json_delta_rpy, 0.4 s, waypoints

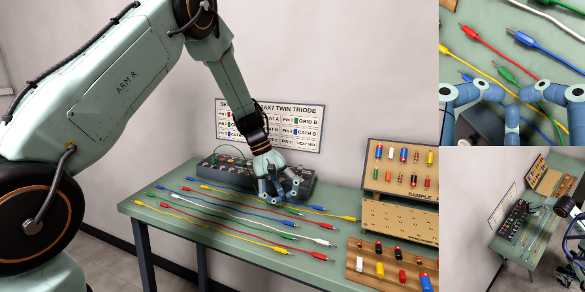R 522 -79 37, 6 -46 -88, -13 87 -47, 17, tips 0 -17 132, 14 9 132, -14 8 132. Base. Camera -66 -344 428, 71 61 -34, 64 -76 -3

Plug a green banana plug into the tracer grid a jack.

{"arm": {"position": {"x": 0.2, "y": -5.8, "z": -6.0}, "rotation": {"roll": 0.0, "pitch": 0.0, "yaw": 0.5}, "thumb": {"thumb_x": 0.0, "thumb_y": 0.5, "thumb_z": 0.3}, "index": {"index_x": 0.1, "index_y": 0.1, "index_z": 0.1}, "middle": {"middle_x": 0.0, "middle_y": 0.0, "middle_z": -0.1}}}
